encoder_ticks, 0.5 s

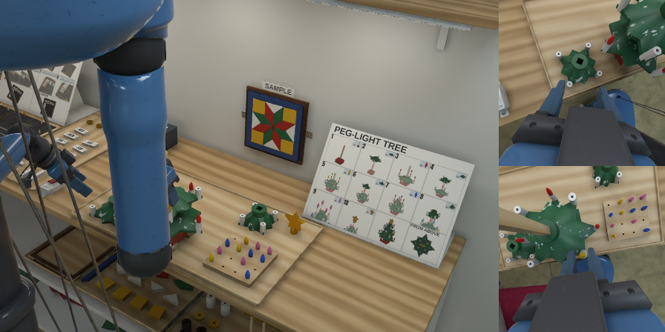R joints -33 -16 122 -16 -89 41, 381 -94 198, 40 -7 -91, -18 -98 0, 25. L joints 16 -19 109 31 -71 -61, 408 196 140, 45 -38 -81, -64 -77 0, 62. Torso joints 845. Base. Camera -604 -678 989, 80 30 -52, 37 -93 4
1671,1870,3434,1863,1040,2519,25,2230,1834,3294,2404,1237,1354,62,845,0,0,2048

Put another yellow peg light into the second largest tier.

1831,1842,3454,1938,1050,2369,25,2230,1834,3293,2404,1237,1354,62,845,0,0,2048
